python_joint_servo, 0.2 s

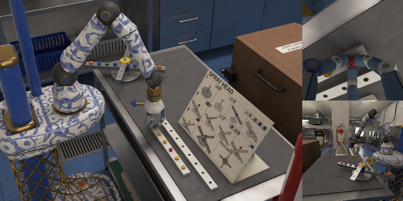R joints 12 32 -26 121 25 32 -86, 386 -217 39, 0 0 -100, 87 50 0, 11, tips 0 -17 145, 11 5 146, -11 6 146. Torso joints 578. Base. Camera -191 -1420 1206, 34 72 -61, 91 -43 0
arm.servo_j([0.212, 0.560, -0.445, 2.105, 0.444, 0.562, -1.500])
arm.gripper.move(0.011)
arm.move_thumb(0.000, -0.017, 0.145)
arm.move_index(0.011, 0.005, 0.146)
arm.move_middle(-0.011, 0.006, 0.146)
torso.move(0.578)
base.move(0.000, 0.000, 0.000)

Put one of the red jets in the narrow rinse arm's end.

arm.servo_j([0.187, 0.520, -0.474, 2.100, 0.410, 0.606, -1.471])
arm.gripper.move(0.000)
arm.move_thumb(0.000, -0.013, 0.143)
arm.move_index(0.004, 0.002, 0.143)
arm.move_middle(-0.004, 0.003, 0.143)
